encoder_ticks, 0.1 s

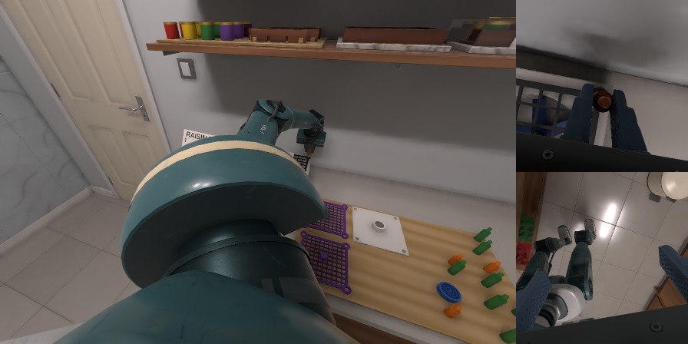R joints 10 131 22 115 -39 97 -146, 285 -304 478, 0 0 -100, 0 -100 0, 110. L joints 78 70 -105 38 -87 44 31, 449 780 120, 27 42 -87, 84 -54 1, 18. Torso joints 489. Base. Head 77 38. Camera 49 84 589, 18 77 -62, 97 -22 0
2165,3540,2301,3362,1609,3152,383,110,2935,2849,852,2483,1063,2545,2405,18,489,0,0,2048,2925,2481

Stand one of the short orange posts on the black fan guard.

2165,3540,2301,3362,1609,3152,383,110,2911,2824,863,2435,1093,2538,2375,0,489,0,0,2048,2924,2481
